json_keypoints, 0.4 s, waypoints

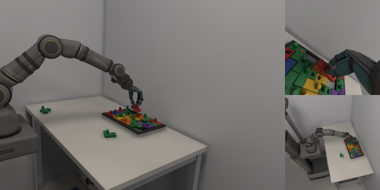R 656 -102 95, 6 -3 -100, 97 -22 6, 6, tips 13 31 105, 20 48 105, 5 50 105. Base. Camera -58 -972 435, 64 73 -25, 76 -64 7
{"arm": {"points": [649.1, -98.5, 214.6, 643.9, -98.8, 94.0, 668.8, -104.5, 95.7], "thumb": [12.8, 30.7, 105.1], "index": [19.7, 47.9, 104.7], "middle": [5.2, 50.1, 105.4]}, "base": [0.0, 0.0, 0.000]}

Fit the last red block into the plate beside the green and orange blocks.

{"arm": {"points": [688.8, -57.6, 197.4, 687.8, -57.7, 77.0, 707.8, -57.3, 78.5], "thumb": [12.8, 37.6, 103.1], "index": [19.2, 45.9, 104.0], "middle": [4.9, 45.3, 103.5]}, "base": [0.0, 0.3, 0.000]}
